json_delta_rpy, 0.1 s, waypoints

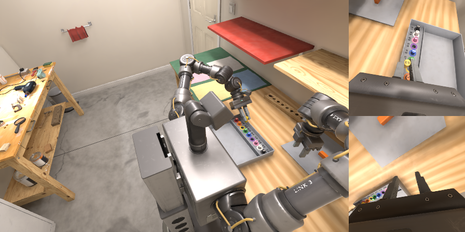R 475 -90 147, 0 0 -100, -34 -94 0, 44. L 434 207 91, 2 -72 -69, -100 -3 -1, 14. Base. Camera -78 -355 860, 13 71 -70, 93 -33 -16

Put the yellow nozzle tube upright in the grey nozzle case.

{"right": {"position": {"x": 0.4, "y": -0.2, "z": -0.4}, "rotation": {"roll": -0.1, "pitch": -0.2, "yaw": 0.7}}, "left": {"position": {"x": -16.2, "y": -1.6, "z": -8.8}, "rotation": {"roll": 0.2, "pitch": 0.2, "yaw": 1.3}, "grip": 0.09}, "base": {"forward": 0.1, "left": 0.0, "turn_left": 0.0}}
